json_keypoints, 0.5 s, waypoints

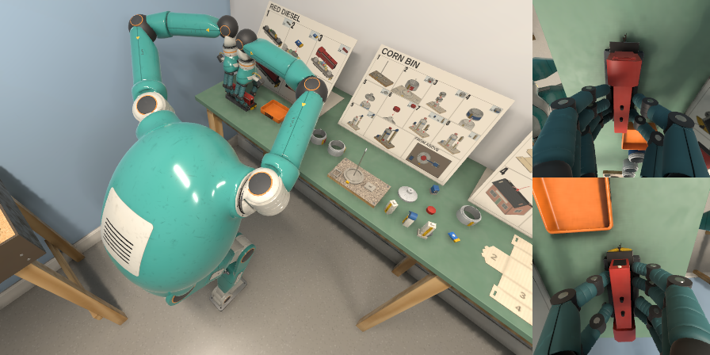R 449 143 894, 1 1 -100, -100 6 -1, 27, tips 0 -21 144, 12 22 146, -12 22 146. L 450 192 909, -1 -18 -98, 100 -6 0, 31, tips 0 25 145, 12 -24 147, -12 -24 147. Base. Camera -225 -474 1588, 49 36 -80, 64 -77 4
{"right": {"points": [447.1, 142.2, 1013.6, 471.8, 142.1, 893.9, 425.2, 144.7, 893.4], "thumb": [0.0, -21.3, 144.4], "index": [11.5, 22.4, 146.1], "middle": [-11.5, 22.4, 146.1]}, "left": {"points": [451.4, 212.9, 1026.7, 475.2, 189.9, 908.6, 424.1, 193.1, 908.7], "thumb": [0.0, 24.7, 145.0], "index": [11.5, -23.5, 147.1], "middle": [-11.5, -23.5, 147.1]}, "base": [0.0, 0.0, 0.000]}

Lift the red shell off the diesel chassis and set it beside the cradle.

{"right": {"points": [448.1, 141.8, 1006.5, 464.6, 141.9, 886.6, 433.1, 143.7, 886.4], "thumb": [0.0, -18.3, 143.7], "index": [11.5, 19.5, 145.4], "middle": [-11.5, 19.6, 145.4]}, "left": {"points": [451.5, 213.0, 1026.8, 475.4, 190.0, 908.6, 424.1, 193.2, 908.8], "thumb": [0.0, 25.0, 145.0], "index": [11.5, -23.6, 147.3], "middle": [-11.5, -23.6, 147.3]}, "base": [-0.1, 0.0, 0.000]}
